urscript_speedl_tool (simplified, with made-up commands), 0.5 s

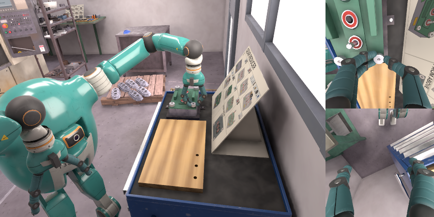R -303 460 388, 0 100 0, 60 0 80, 126, tips 0 -75 146, 12 74 147, -12 74 147. L 94 495 833, 0 100 0, 95 0 -32, 15, tips 0 16 145, 12 -15 146, -12 -16 147. Base. Camera 1534, -4 52 85, 100 8 0

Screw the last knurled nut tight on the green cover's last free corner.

right: speedl(in_tool([0.000, 0.000, 0.000, 0.00, 0.00, 0.00]), a=5)
right: rq_move(0)
right: set_thumb([0.000, 0.000, 0.000])
right: set_index([0.000, 0.000, 0.000])
right: set_middle([0.000, 0.000, 0.000])
left: speedl(in_tool([-0.005, -0.001, 0.000, 0.00, 0.00, 2.05]), a=5)
left: rq_move(255)
left: set_thumb([0.000, 0.000, 0.000])
left: set_index([0.000, 0.000, 0.000])
left: set_middle([0.000, 0.000, 0.000])
set_base([0.000, 0.000, 0.000])
